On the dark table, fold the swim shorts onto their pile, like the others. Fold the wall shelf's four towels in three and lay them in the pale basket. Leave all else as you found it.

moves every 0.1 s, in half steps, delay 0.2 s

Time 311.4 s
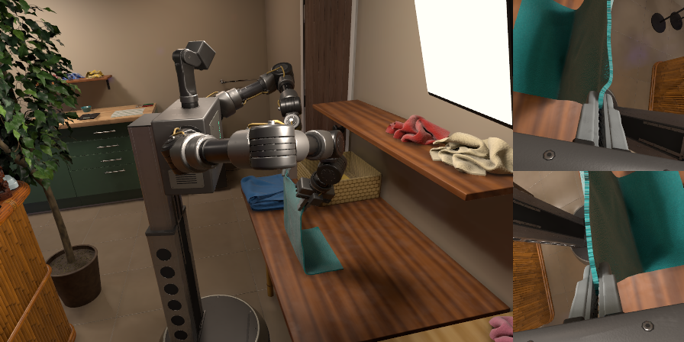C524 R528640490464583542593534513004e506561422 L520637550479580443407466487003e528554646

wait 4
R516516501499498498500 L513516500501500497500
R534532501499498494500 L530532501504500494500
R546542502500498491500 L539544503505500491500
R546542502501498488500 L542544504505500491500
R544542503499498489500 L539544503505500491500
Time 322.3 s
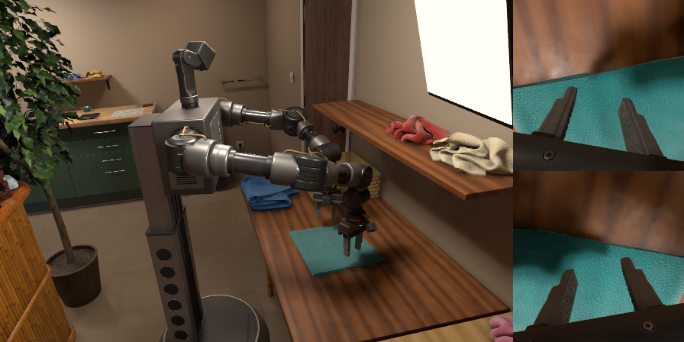C524 R574690494498600496418496443050e531597465 L562690553497600503598504481048e536595598

R487506500500536504500e500502500 L488508495497462504503
R487508500500538504500e498504496 L488508495497460504500e499510512
R488506499500534504500e498500496 L488506495497464504500e501502506
R491504500502522504500e499500498 L491504495499478503500e501498502
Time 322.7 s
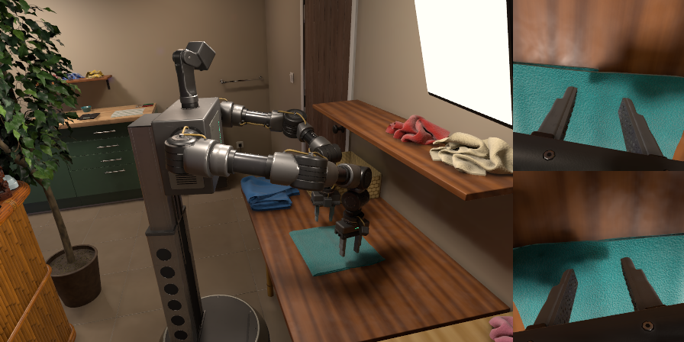C524 R572692494494600497406493466050e531596465 L559692552493600500599507508048e536598599

R496502500501510502500
L497500499500498500500
hold
hold
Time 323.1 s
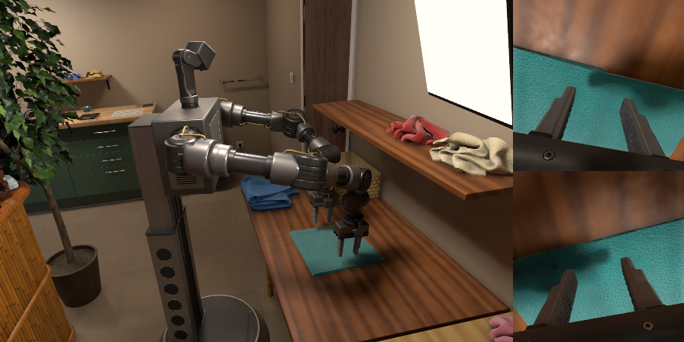C524 R570693494492600498403492479050e531596465 L558693551492600498597509521051e536598600

hold
L500500500
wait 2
R500514500 L500514500
R497530499 L497530499
R497538499 L497540499
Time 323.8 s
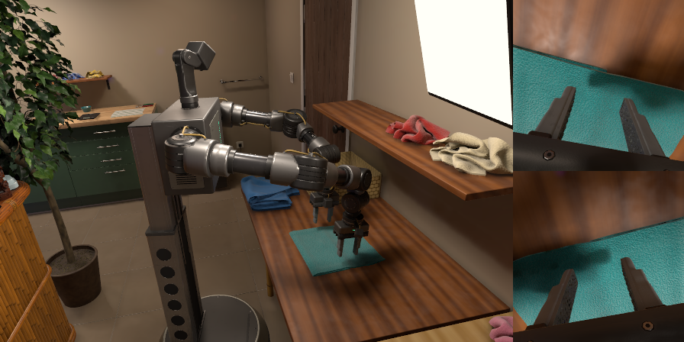C524 R570693494492600498403491479050e531597465 L558693551492600498597509522051e536598600

R497538499 L497540499
R497538499 L498538501
R498536501 L498536501
R498524501 L497522499
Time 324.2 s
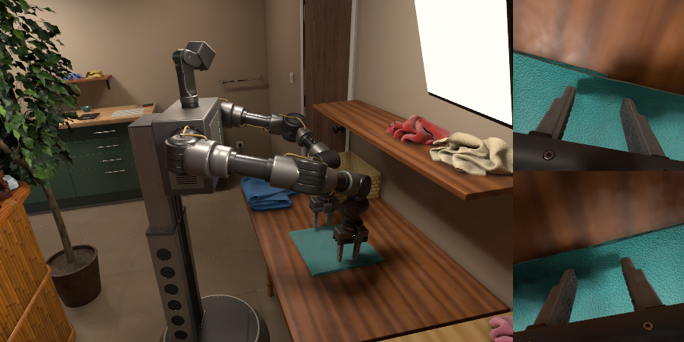C524 R570699494491600498403491479050e531601467 L557699551491600498597509522051e535603598

L497510499500500500497
hold
R500506500 L500508500501500502490
hold
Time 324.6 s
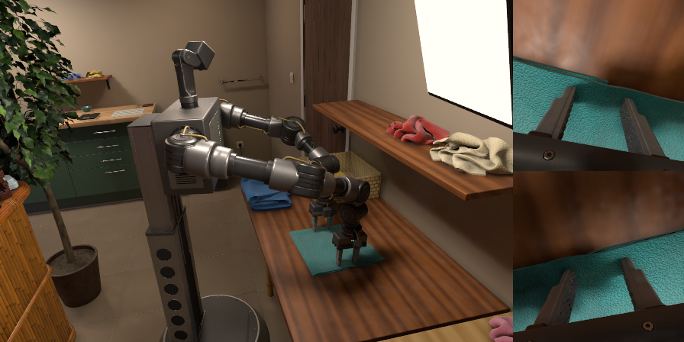C524 R570703494492600498403492479050e530604468 L557703551492600498597508522051e534606597

L498506501498500501509
hold
hold
L500506500501500502500
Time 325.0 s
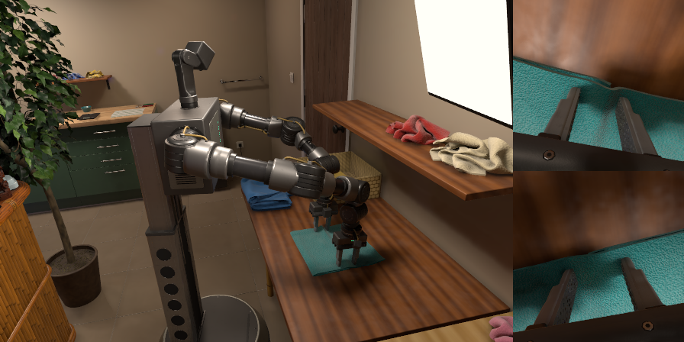C524 R570704494492600498403492479050e530604468 L557703551492600498597508522041e534606597

hold
hold
R497506499501500502493 L498508501500500500494
R495506498501500502490 L496508500500500500490
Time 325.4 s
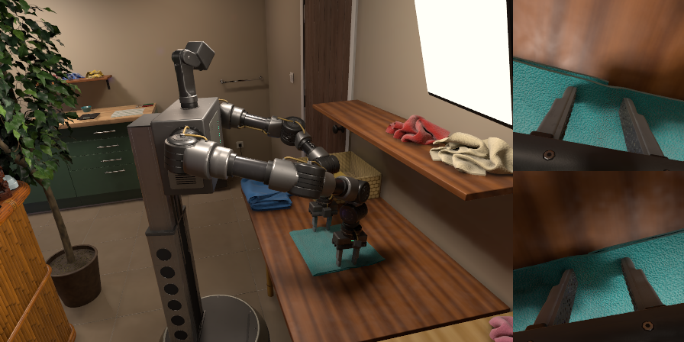C524 R570703494492600498403492479050e530604468 L557703551492600498597508522049e534606597

R492506497 L493508499
R490506498498500501490 L492508497499500503490
R490506498498500501490 L492506497499500503491
R490506498501500502490 L490506498499500503490
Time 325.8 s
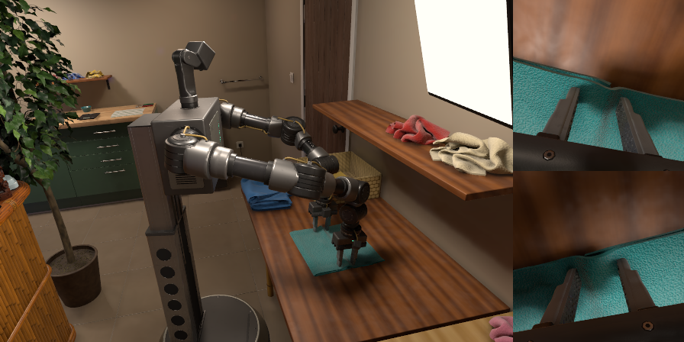C524 R569704494492600499403492479041e530604467 L557704551493600498597507522040e534606598

R492506497501500502496 L490508498501500502495
R490506498501500502490 L490508498501500502490
R489506496 L490506498
R491506495500500500494 L491508500500500500492
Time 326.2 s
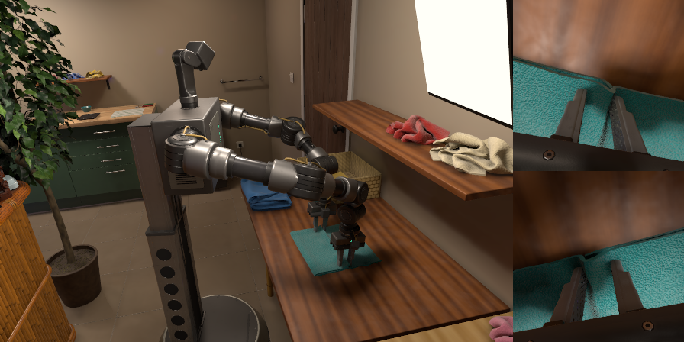C524 R568704494492600499403492479029e530604465 L555704550492600498597508522028e534606598

R491506495 L491508500
R491506495498500501493 L488508499501500502491
R491508495 L488508499501500502491
R491508495498500501493 L488510499501502502492
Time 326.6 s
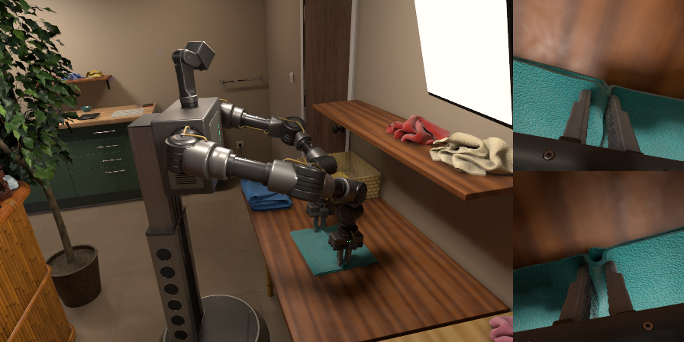C524 R566703494492600499403492479017e529604463 L554703550493600498597508522019e534606598

R490508494 L491510500
R490508494501500502495 L491510500501500502493
R493508495501500502495 L492510502501500502494
R494510496501500502495 L494512501501500502494
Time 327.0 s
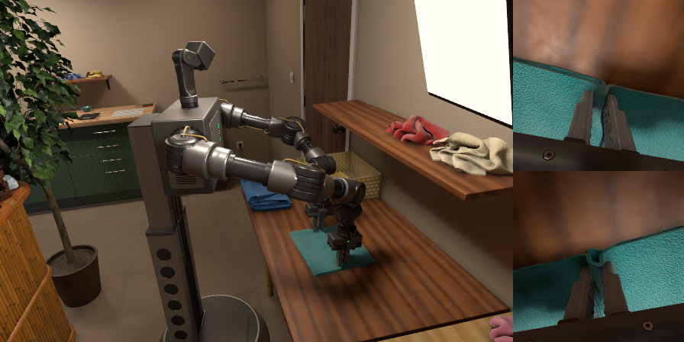C524 R565703494493600498403492479011e529604462 L553703549492600498597508521013e534606599

L495512503501500502494
R496508497498500501500
hold
hold
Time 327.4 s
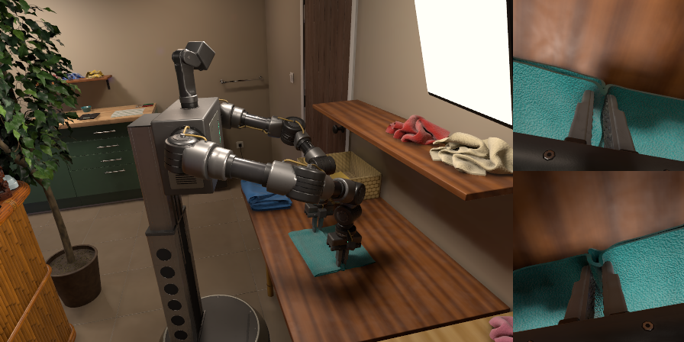C524 R564703493492600499403492479010e529604461 L552703549492600498597508521012e534606599

hold
R496494497501500497500 L496496502501500497500
R496478497502500495500 L496480502502500495500
R496466497501500493500 L496468502503500492495
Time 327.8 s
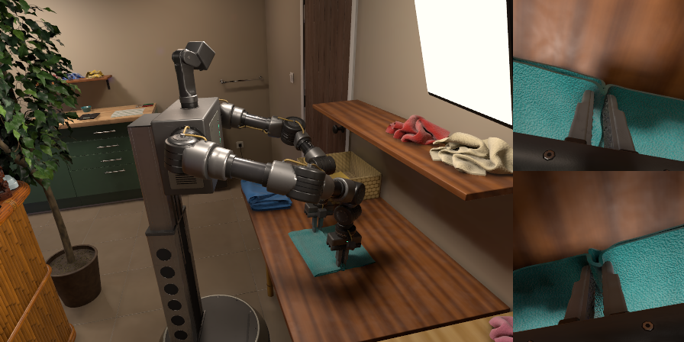C524 R564703493492600498403492479010e529604462 L552703549492600498597508521012e534606599

R499460498501500493500 L496462502503500492500
R498458501503500492500 L496458502503500492500e508464507
R498460501503500492500 L499460503503500492500
R500474500 L501474502
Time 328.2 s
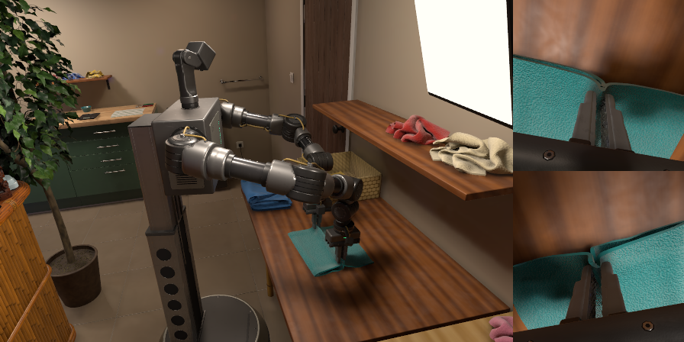C524 R564698493497600499402497479008e528600456 L551698549497600499598503522007e535603602

hold
R500500500
hold
L498500501
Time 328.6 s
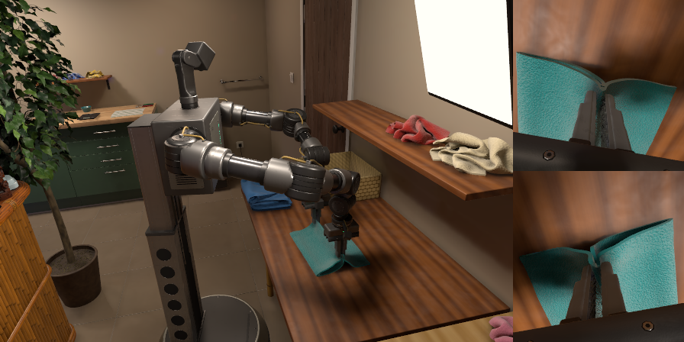C524 R564692493500600501402500479008e527597452 L551692550501600500598499522007e536598602

hold
R500494500499500498500 L498494501
R500468500501500493500 L501470502502502495500
R501440502501502488500e493456472 L504440503503502487500
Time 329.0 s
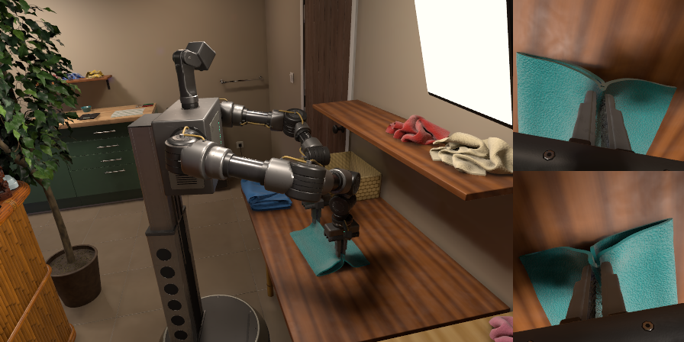C524 R564692493500600501402500479008e527597452 L551692550500600500598500522007e536598602

R498422501502504486500 L504422503504502485500e506430504
R496422502504504485500 L502420504504504485500e504418500
R497426504504502485500 L503426505504504485500e499410494
R498428505503502483500 L504430507504502485500e496416496
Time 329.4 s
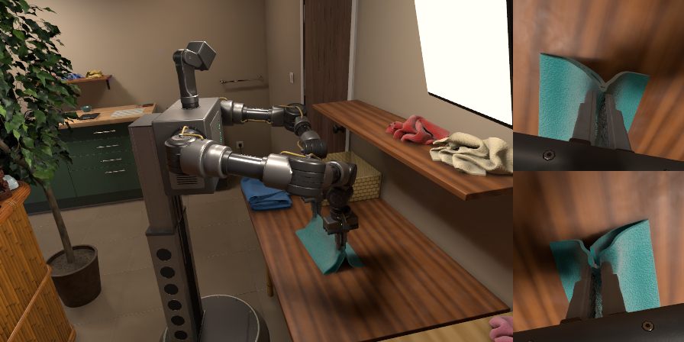C524 R564683494507600501402507480008e526590448 L552683550507600501598493521007e537590604

R497434508503504483500 L503436510504504485500e495432503
R495438509503506483500e489458483 L504438512503506483500e492436502
R495440512501508484500e493446495 L506438513503508483500e489428505
R491442518501510484500e497446504 L505442520503510483500e487432511
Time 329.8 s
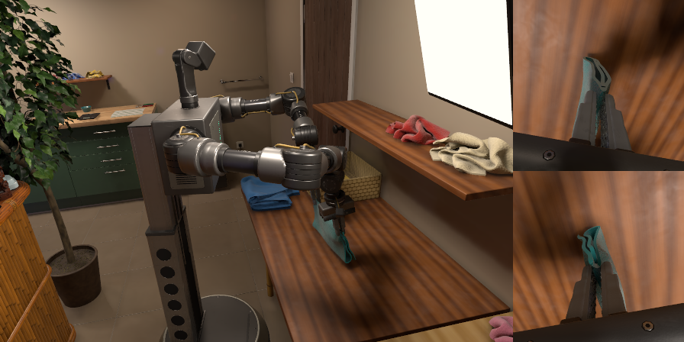C524 R563668494518598503403519482008e523582442 L553669551518598503597482518007e537574603

R490444525500512482500e501444515 L504444527502512481500
R488446535500512482500e505442529 L507446537502512481500
R487448542500512482500e508438543 L508448543500512482500
R484448548500514482500e510432555 L509448549500512482500
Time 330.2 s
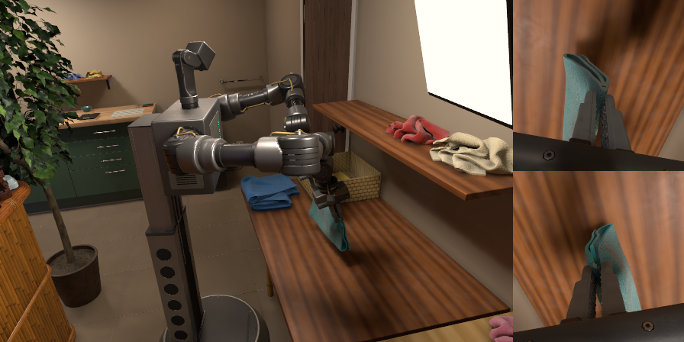C524 R562657498530595503405530489008e522572442 L554657555530595503595470511007e535561606

R480450554500514482500e510428571 L507450555502514481500
R478452560500512482500e508424588 L508452561502514481500
R477456565500512482500e504426603 L508456565502512481500
R477458570500514482500e497422620 L509458572500512482500
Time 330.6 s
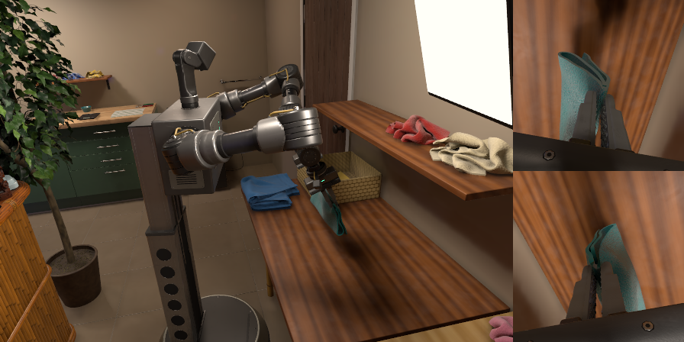C524 R559646507542591500409542498008e524558453 L555646564542591500591458503007e532552616

R474460573499514480500e491426631 L509462576500512482500
R475464571500512482500e479430633 L508466574500512482500
R482478549501508488500e481452592 L503478547501508488500
L502490517
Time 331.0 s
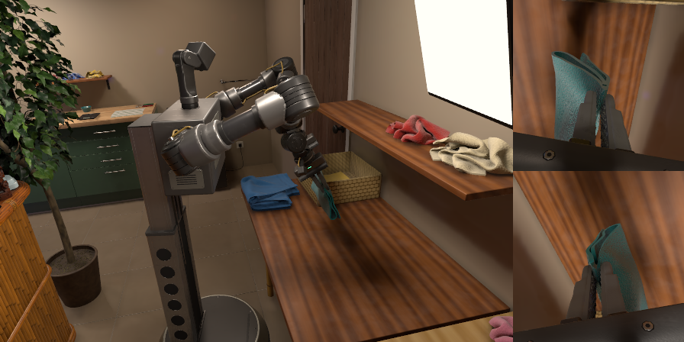C524 R554638520553585496415553505008e524543475 L557638578553585496585447495007e529547631

L503498496502500499500
hold
L501500497502500499500
R499498503
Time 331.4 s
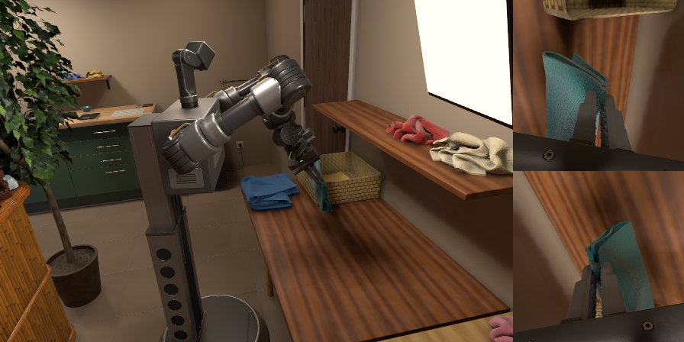C524 R552635527557582494419557508007e521537487 L558635584557582494582443492007e527545638

hold
hold
R498498501 L500500500
L500500500
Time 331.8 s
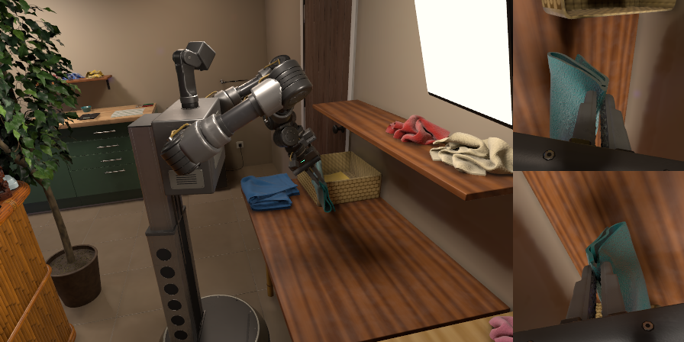C524 R552635527557582494418557508007e521537487 L558635584557582494581443492007e527545638

L499500503
hold
hold
hold
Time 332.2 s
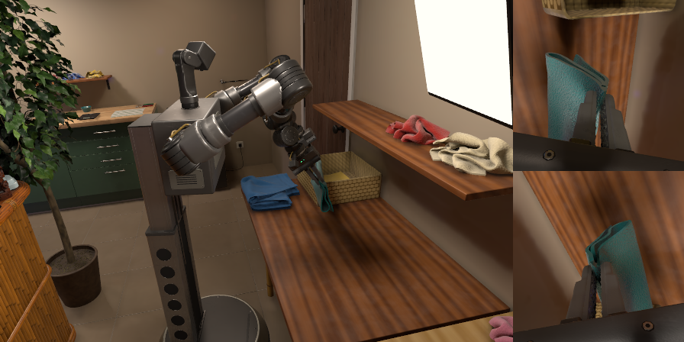C524 R552635527557582494418557508007e521537487 L558635584557582494582443492007e527545639

hold
hold
B500500501
B503500508
